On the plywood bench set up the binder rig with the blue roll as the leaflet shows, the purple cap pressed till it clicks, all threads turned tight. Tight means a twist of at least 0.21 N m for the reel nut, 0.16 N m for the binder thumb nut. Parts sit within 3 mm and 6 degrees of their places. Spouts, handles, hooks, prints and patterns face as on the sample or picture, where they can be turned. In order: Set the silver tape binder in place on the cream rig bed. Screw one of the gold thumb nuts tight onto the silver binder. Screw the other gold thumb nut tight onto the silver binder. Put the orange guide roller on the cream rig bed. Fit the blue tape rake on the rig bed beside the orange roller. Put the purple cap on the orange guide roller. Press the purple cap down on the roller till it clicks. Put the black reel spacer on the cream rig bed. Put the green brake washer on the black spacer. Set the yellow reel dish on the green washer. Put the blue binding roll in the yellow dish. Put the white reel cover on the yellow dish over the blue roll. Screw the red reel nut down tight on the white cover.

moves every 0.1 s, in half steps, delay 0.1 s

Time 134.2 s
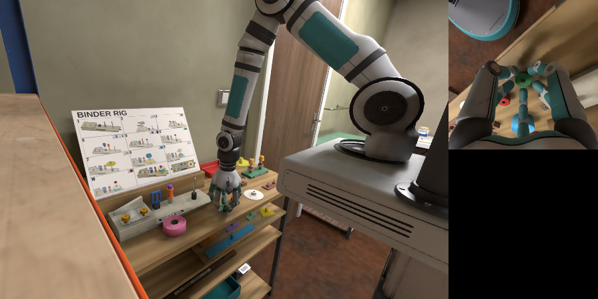C518 R509610414501600500436500577036t500474647i525492647m515521647r485521647l476492646e532449399

Rt500505500m497496500r503496500l505502500
Rt500505500i495502500m497496500r503496500l505501500
Rt500499500i495502500m500500499r500499500l500500499
Rt500504498i496501498m496495497r503495497l505501497
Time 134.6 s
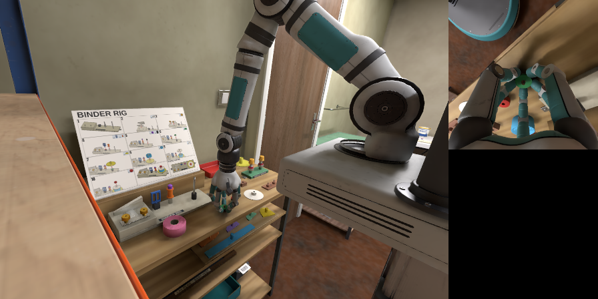C518 R509610414501600500436500577029t500478647i521493647m513518648r487518647l479494647e532449399

R502496498t500507496i492502495m494491495r506491495l510503495
R502482498t500508496i491502494l511503495
R500464500
R490442503i492503496m494493496
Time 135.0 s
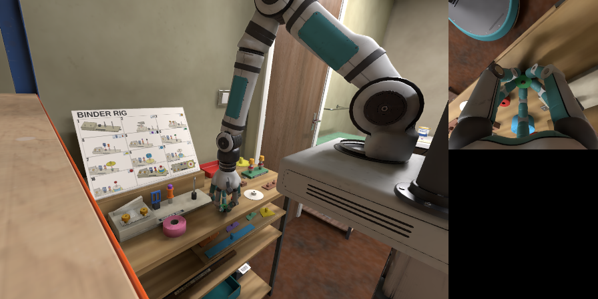C518 R508609414500600500436500577027t500479647i520493646m513517647r487517647l480494646e532448398

R475426505r506492495
R456424515498498500500
R438432524498496500500
R427442533500496500500
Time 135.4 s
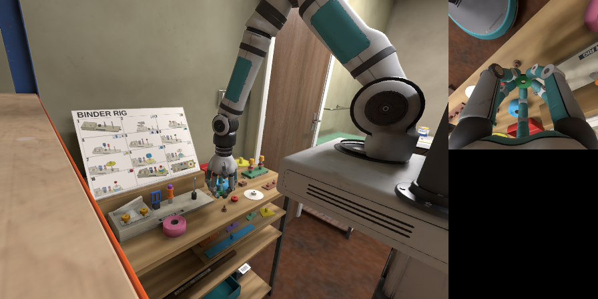C518 R503594415500600500435500576027t500479646i520494646m513517647r487517647l480494646e539439392

R425450539500496500500
R427456539500496502500
R433466536
R455488525
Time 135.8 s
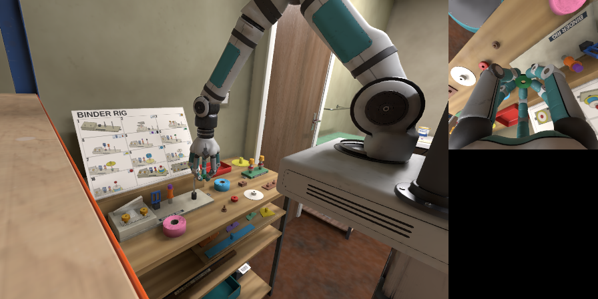C518 R486583423500600500433500574027t500479646i520494646m513517647r487517647l480494646e539439391

R476508513
R491510505
R500502502
hold
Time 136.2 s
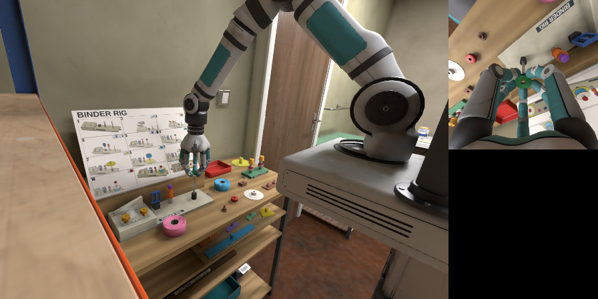C518 R478583427500600500433500574027t500479646i520494646m513517647r487517647l480494646e536443393

Ri492502496m493493495r507493495
hold
hold
R504510499500498500500
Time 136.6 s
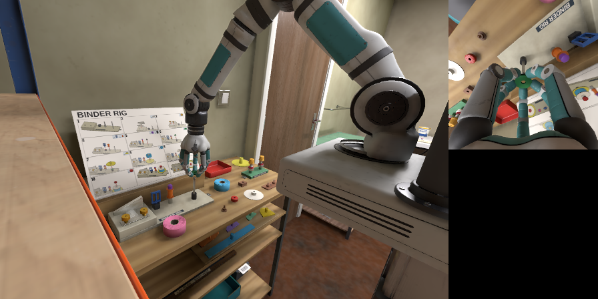C518 R478583427500600500433500574027t500479646i520493646m513517646r488517646l480494646e536443393

R504522499
R504524499500500500500
R502518500
hold
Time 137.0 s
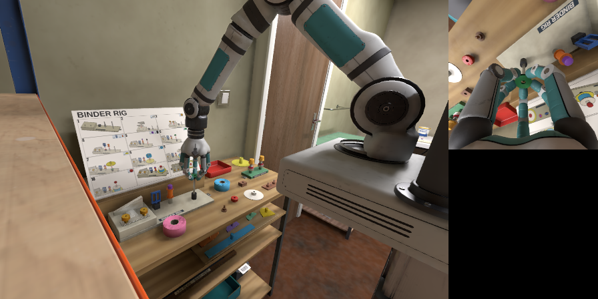C518 R479587427500600500432500574027t500479646i520493646m513517646r488517646l480494646e534445394

hold
hold
R504510501
R502526500
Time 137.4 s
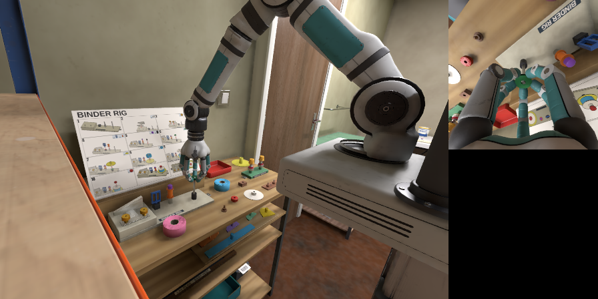C518 R479588427500600500432500574027t500479646i520493646m513517646r488518646l480494646e533445395

R502540500
R504552499
R504548499
R504540499
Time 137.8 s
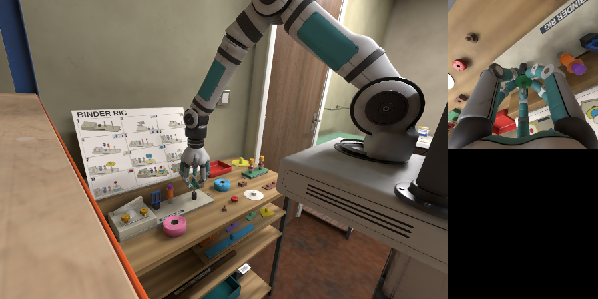C518 R479597427500600500432500574027t500479646i520493646m513517646r488518646l480494646e529451397

R504530501
R504520501t500505498i494502498m495495497r505494497l507502497
R502508500t500502499i498500499m498498499r502498499l502501499
Rt500499500i500499500m500501500r499500500l499500500
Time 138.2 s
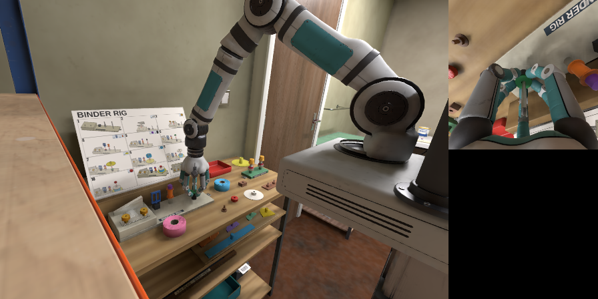C518 R479604427500600500432500574027t500479646i520494646m513518646r488518646l480494646e526455399

hold
Rt500499500i501500500m500501500r500501500l499499500
Rt500499500m500501500r500501500
Rt500497500i503499500m502502500r498503500l497499500
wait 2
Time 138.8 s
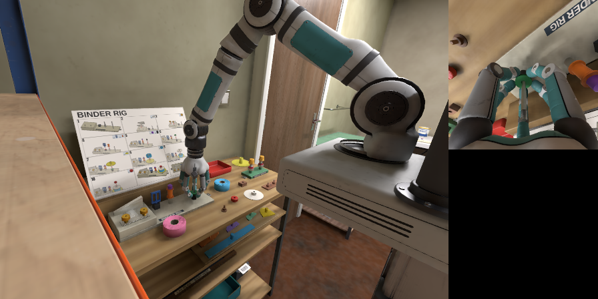C518 R479604427500600500432500574032t500476647i522493646m514520647r486520647l478493647e526456399

Rt500499500l498499500
Rt500499500i501500500
R504494499
R504478499
R502458500t500502500i499500500m499499500r501498500l502500500
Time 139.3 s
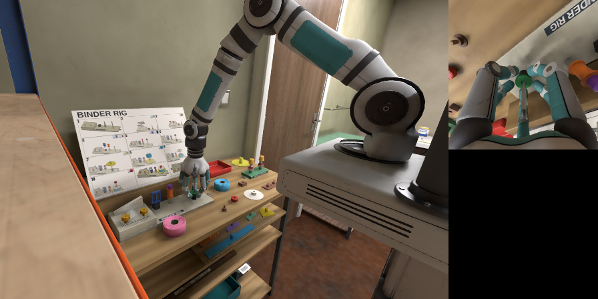C518 R479604427500600500432500574036t500474647i524492646m516521647r485522647l475492647e526455399

R502430502t500503499i496501499m497497499r502496499l504501499
R507414509500502500500t500506497i492503496m494493496r505492496l509503496
R522426535500508500500t500501500i499500500m499499500r501499500l501500500
R536450567500514500500t500499501r499501501
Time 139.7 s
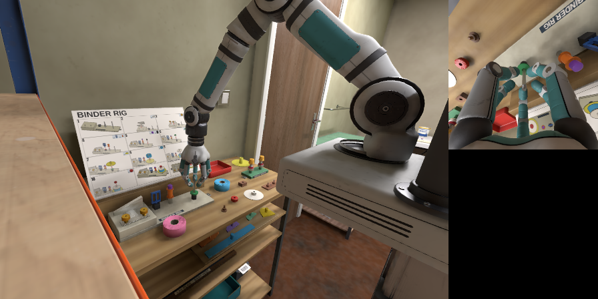C518 R479591427500600500433500574029t500477646i521493645m513518646r487518646l479493646e532447396

R547478589500518500500r498503502
R554500600500518500500i490505497
R557508608502518498500i471514492
R558510614502520498500i450521491
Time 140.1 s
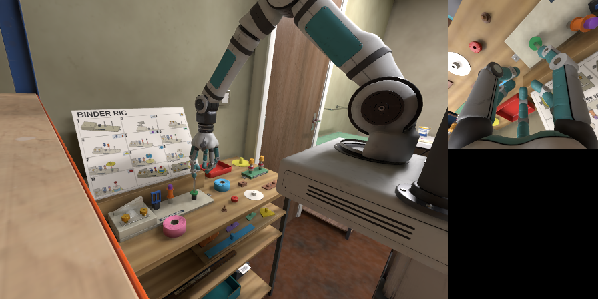C518 R487585442500600499442501581031t500476647i563472652m514519646r486519646l478492646e539445402

R563514611502520498500i459520491
R554510600502518498500i491505497
R551506593502518498500i503501501
R552508595502518500500
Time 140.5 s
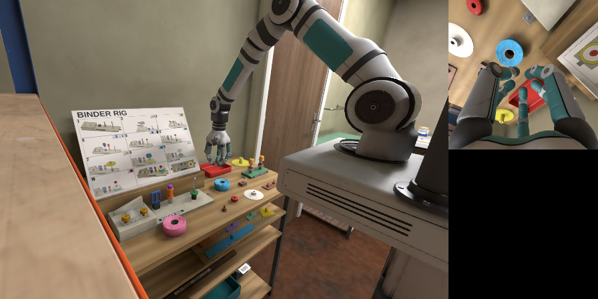C518 R499587467500600499454501589031t500476647i518494644m514519646r486519647l478492646e545450414

R554508596502518500500i504499502
R554508598502518500500i502499501
R552508597502518500500
R552508595502518500500
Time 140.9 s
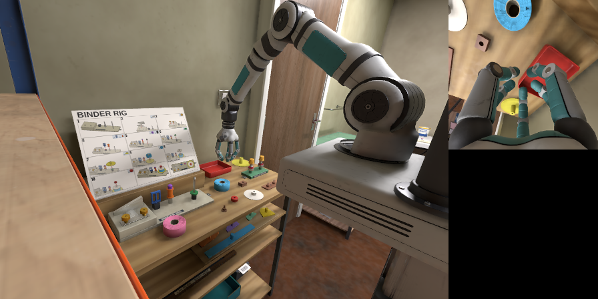C518 R510589488500600499467501594031t500476647i522493646m514519646r486519647l478492646e550457425

R552508595502518500500
R552508595502518500500
R551508595500518498500
R551506593500516498500
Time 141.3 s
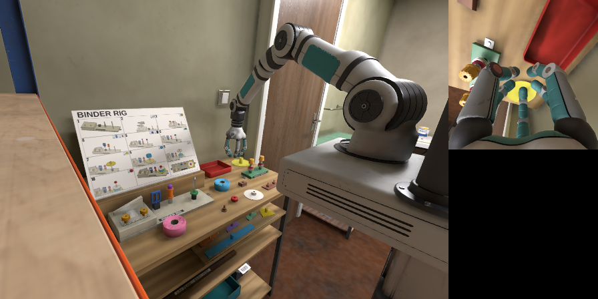C518 R521591510499600500480500598031t500476647i523493646m514519646r486519647l478492646e556468435

R549508591502514500500
R546510582502512500500
R531518554502508500500
R515524526
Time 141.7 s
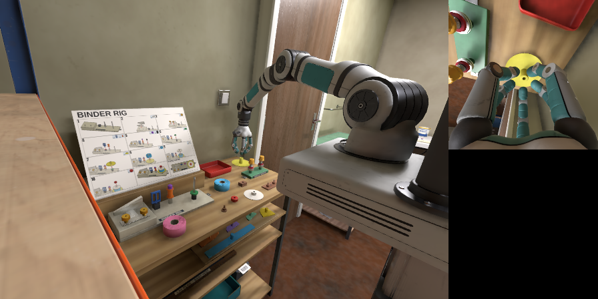C518 R532593530500600499491501600031t500476647i523493646m514519646r486519647l478492646e561485444

R503516508
hold
hold
hold
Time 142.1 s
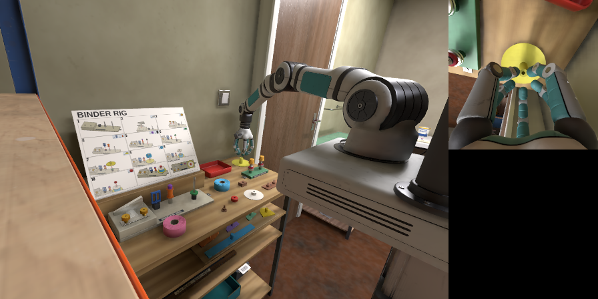C518 R534597534500600500492500600031t500476647i523493646m514519646r486519647l478492646e562492445

hold
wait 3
R499498496
hold
hold
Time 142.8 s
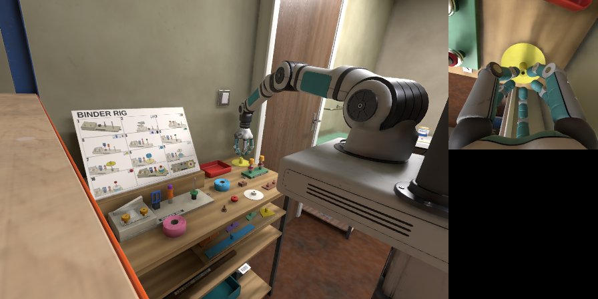C518 R534597534500600500492500600031t500476647i523493646m514519646r486519647l478492646e562491445

hold
R500508498
R500520498
R500526498
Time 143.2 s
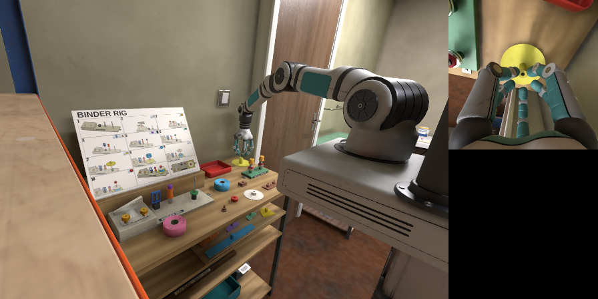C518 R533599534500600500492500600031t500476647i523493646m514519646r486519647l478492646e562492445

R500528498t500502500i499500500m499499500r501499500l501501500
R502528496t500505500i495501500m497496500r503496500l504502500
R502522496
R500510498t500505500i495502500m497496500r503496500l505502500
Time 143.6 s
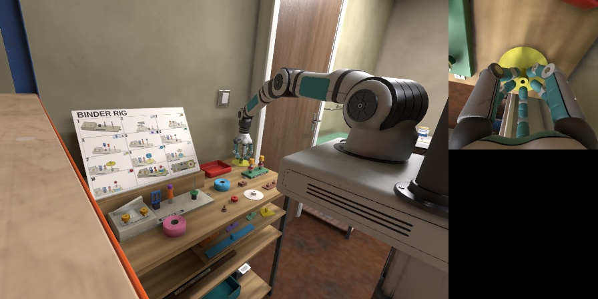C518 R534605534500600500492500600026t500479647i521493647m512517647r487517647l479493647e561497446

R500500498t500505500i495502500m497496500r503496500l505501500
Rt500505500i495502500m497496500r503496500l505501500
Rt500500499i495502500m500499500r500499500l505502500
Rt500503498i496501498m497496498r503496498l504501498
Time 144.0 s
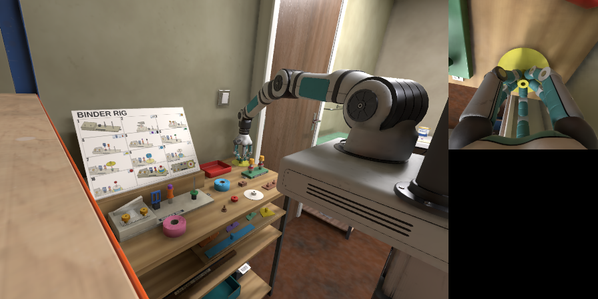C518 R534606534500600500492500600019t500483648i516495647m510514648r489515648l483495647e561498446

Rt500507496i491503494m494491494r507491494l509503494
Rt500512495i486505491m490487491r510487491l514504491
Rt500512494i485505490m490487490r510486490l515505490
R500488498t500511494i486505491r510487491l515505491
R500470498l514504492
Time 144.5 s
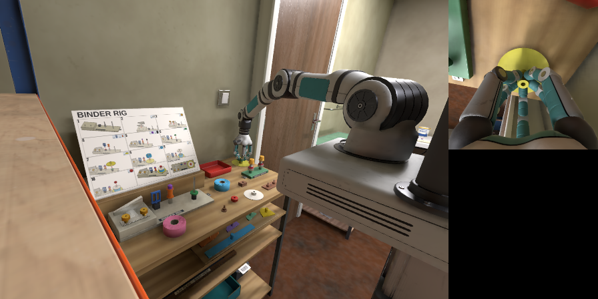C518 R534606534500600500492500600017t500484647i515495646m510513647r490513647l484495646e561498446

R496448487500498500500i486504492
R486432470500494500500
R473436446500490500500
R461454423500486500500
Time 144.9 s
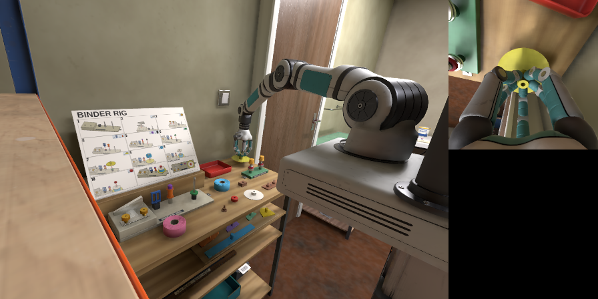C518 R532596531500600500490500600017t500484646i515495646m510513646r490513647l484495646e561487444

R453468407500484500500
R452474403498482500500
R451474405498482500500
R451474405500484500500
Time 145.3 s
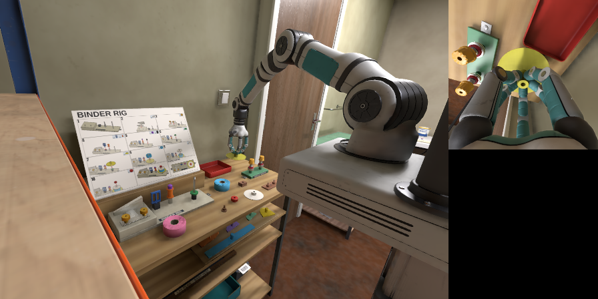C518 R522589512500600500478500598017t500484646i515495646m510513646r490513647l484495646e556468435

R453474405500484500500
R453476405498484500500
R453476407498482500500
R453474407498482500500m490489492l515503492
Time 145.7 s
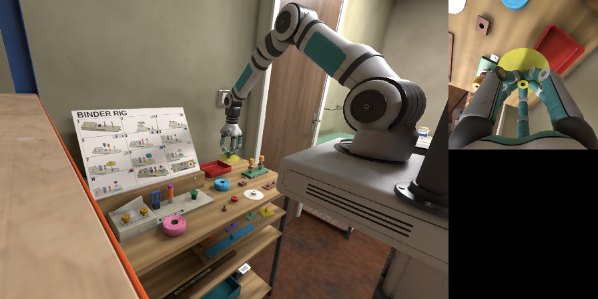C518 R512584491500600501466500594017t500484646i515495646m510513646r490513647l484495646e551455424

R453474407498484500500
R453474405500484502500
R451476405500484502500
R453476407498484500500
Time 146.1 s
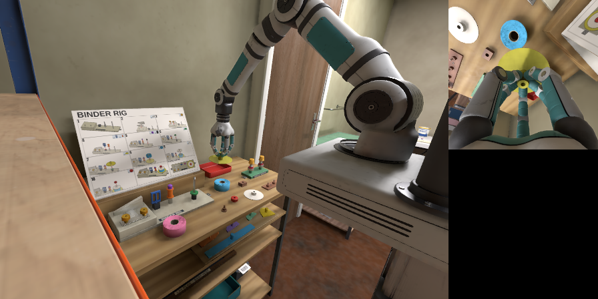C518 R501578471500600501454499589017t500484646i515495646m509513646r490513647l484495646e548446412

R453476407498482500500
R453474407498482500500
R453474407498484500500
R455474408500484502500
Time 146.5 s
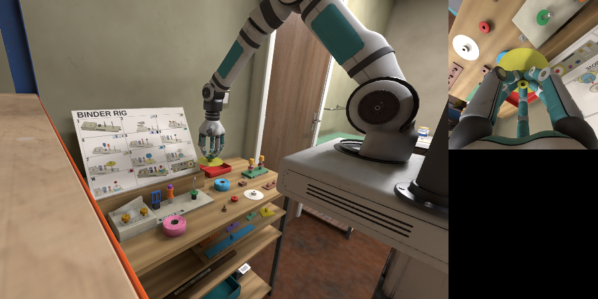C518 R490573450500600500443500582017t500484646i515495646m509513646r490513647l484495646e545440401

R457484412500484502500
R460500418498486500500
R471518440498490500500
R488530470
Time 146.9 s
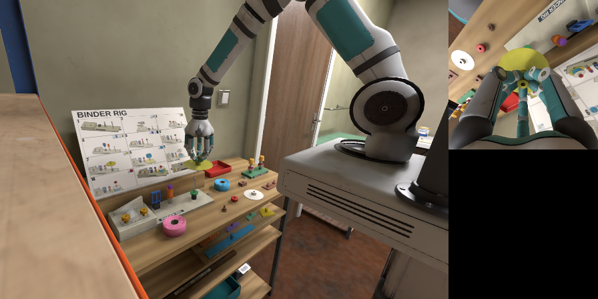C518 R480571430500600500434500575017t500484646i515495646m509513646r490513647l484495646e542437391

R499528492
R502512500r511487490l515505491
hold
hold
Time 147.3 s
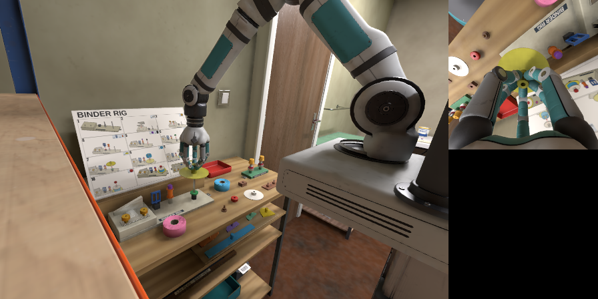C518 R478576426500600500432500573017t500484646i515495646m509513646r490513647l484495646e539439391

hold
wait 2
R504498501
R506498501
R506498503
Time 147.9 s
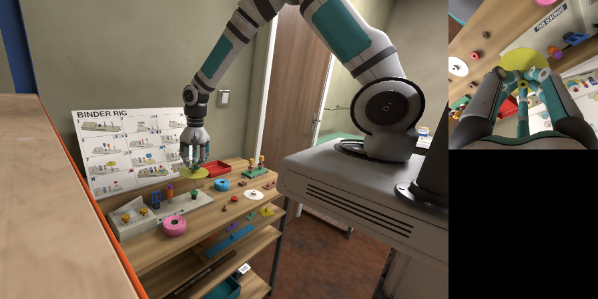C518 R478576426500600500432500573017t500484646i515495646m510513646r490513647l484495646e539439391

hold
hold
R502498498
R502500498
R504510499
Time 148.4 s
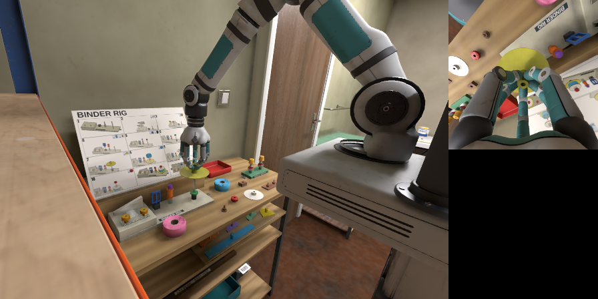C518 R478576427500600500432500574017t500484646i515495646m510513646r490513647l484495646e539439391

R506520501
R504522501
R502516500
R502508498
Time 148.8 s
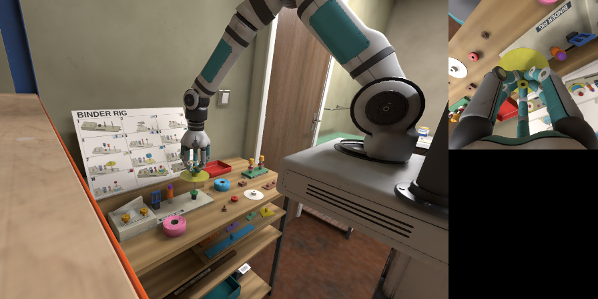C518 R479580427500600500432500573017t500484646i515495646m510513646r490513647l484495646e537441392

hold
hold
Ri487503492l515504491
R504500501
R504516501
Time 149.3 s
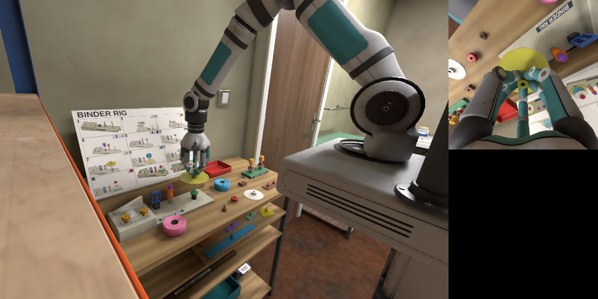C518 R479581427500600500432500573017t500484646i515495646m510513646r490513647l484495646e536442393

R502536500
R502552500
R502556500
R504546501
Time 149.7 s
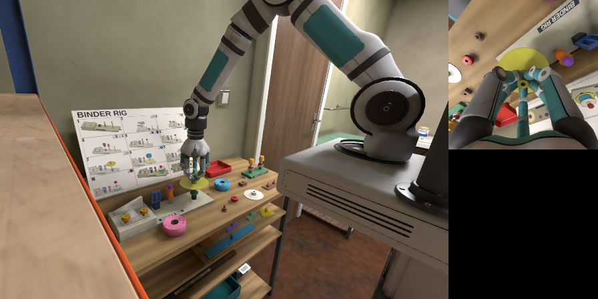C518 R479589427500600500432501573017t500484646i515495646m510513646r490513646l485495646e533446395

R504530499t500508496i490503495m492492495r509491494l511503494
R504512499t500503499i496501498m497497498r503497498l504501498
Rt500499500i501500500m500500499r499500500l499500500
Rm500500499r499500500
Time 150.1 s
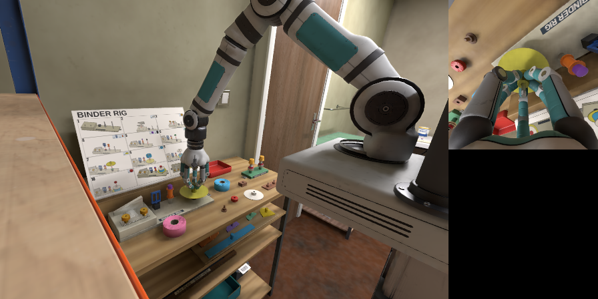C518 R479596427500600500432500573017t500484647i516495646m510514647r490514647l484495646e529450397

R502498500t500499500m500500499
Rt500499500i500499500m500501500r500500499l499499500
Rt500497500i502499500m501502500r499502500l497499500
Ri503499499r498502499
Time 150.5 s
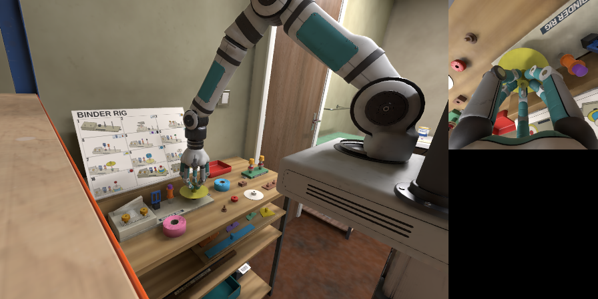C518 R479596427500600500432500573021t500482647i517494647m511515646r489515647l482494647e529450397

Rl498499500
Ri501500500r499501500
Ri501500501
R502496500t500498500i502500501m501502500r499502500l498499500
R502488500t500495500i505498500m503505500r497504500l495498500
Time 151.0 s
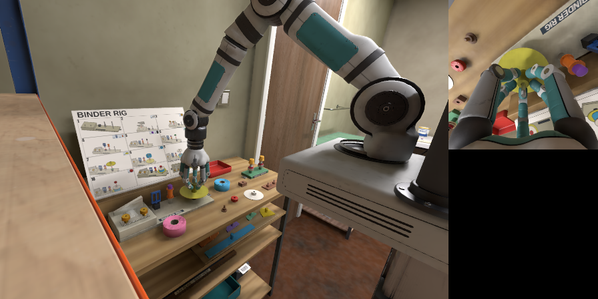C518 R479596427500600500432500573026t500479647i520493646m512517646r487517647l480494646e529450397

R504476501t500491500i508497500m505507500r495507500l492497500
R504462499t500490500i510497500m507509500r494509500l490497500
R506452501t500489500i511496500m507509500r493510500l489497500
R523456509500504500500t500489500i512496500m507510500r493510500l488496500
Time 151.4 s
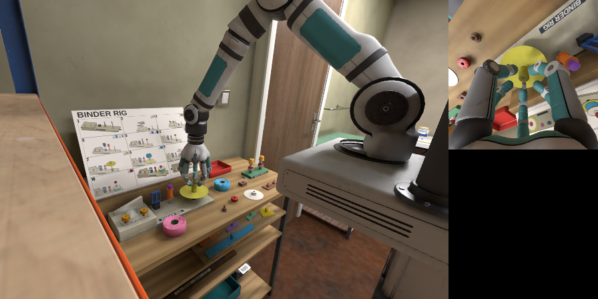C518 R479590427500600500432500573044t500470647i528491646m517524646r482524646l472491646e532447395

R546472518500508500500t500489500i512496500m507510500r493510500l488496500
R561494524500512500500t500488499i512496500m507510500r493510500l488496500
R567510527500514500500t500490500i510497500m506509500r494508500l490497500
R566518535500516500500
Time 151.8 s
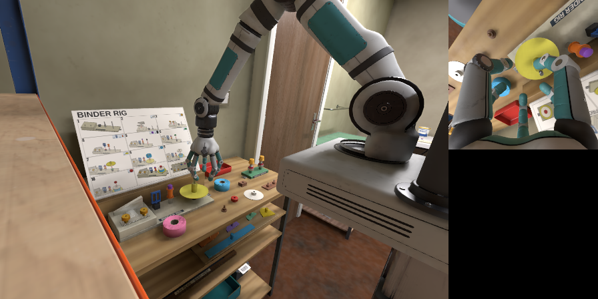C518 R489586431500600500437500578072t500455646i542486646m526535646r474536646l458486646e538442396

R561518542500516500500r498503500
R552520551500516500500m501501500
R543520558500516500500
R532520565500516500500
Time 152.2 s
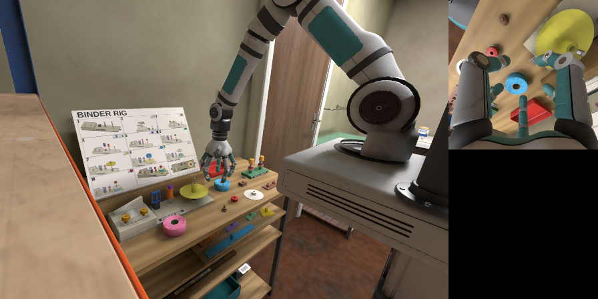C518 R501591441500600499448500585081t500451647i546485646m528540646r471539646l454485646e542443402

R524518566502514500500
R519520557502510498500
R517520544500506498500
R511520526
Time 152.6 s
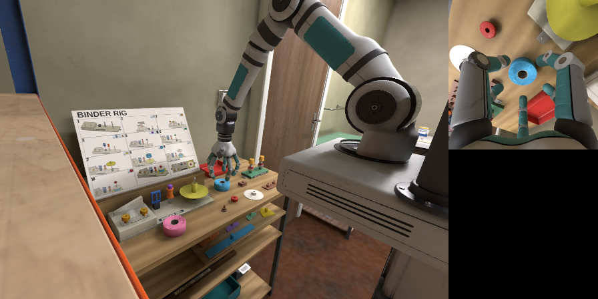C518 R505596454500600500455500590081t500451647i546485646m528540646r471539646l454485646e544448411

R505520509
R502512500
hold
hold
